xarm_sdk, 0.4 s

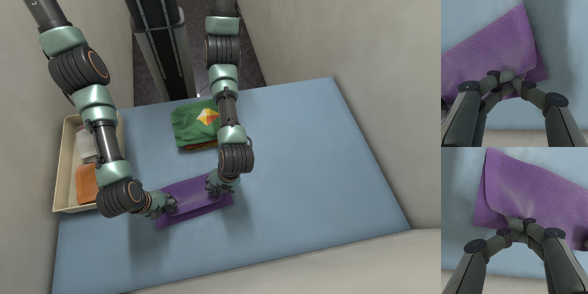R 607 -56 71, 1 20 -98, -49 86 17, 0, tips 0 0 143, 12 0 143, -12 8 147. L 579 116 71, 6 -20 -98, 36 92 -17, 0, tips 0 6 145, 12 -8 145, -12 -7 148. Base. Camera 724 96 760, -39 8 -92, 19 98 0
right.set_servo_cartesian([607.1, -55.8, 71.3, 170.1, 6.2, -151.3])
right.set_gripper_position(0)
right.move_thumb(0.0, 0.0, 143.1)
right.move_index(11.5, -0.3, 142.6)
right.move_middle(-11.5, 8.2, 146.9)
left.set_servo_cartesian([579.2, 115.5, 70.6, -170.4, 7.6, 159.8])
left.set_gripper_position(0)
left.move_thumb(0.0, 5.9, 145.1)
left.move_index(11.5, -8.4, 145.4)
left.move_middle(-11.5, -7.4, 147.7)
base.move(0.0, 0.0, 0.0)

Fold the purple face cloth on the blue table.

right.set_servo_cartesian([613.3, -55.8, 58.4, 171.3, 5.4, -151.2])
right.set_gripper_position(4)
right.move_thumb(0.0, 23.2, 126.7)
right.move_index(11.5, -13.3, 134.9)
right.move_middle(-11.5, -16.7, 133.5)
left.set_servo_cartesian([584.4, 116.0, 59.1, -172.0, 6.7, 159.6])
left.move_thumb(0.0, -22.6, 126.4)
left.move_index(11.5, 11.5, 134.7)
left.move_middle(-11.5, 19.2, 133.2)
base.move(-0.2, 0.0, 0.0)
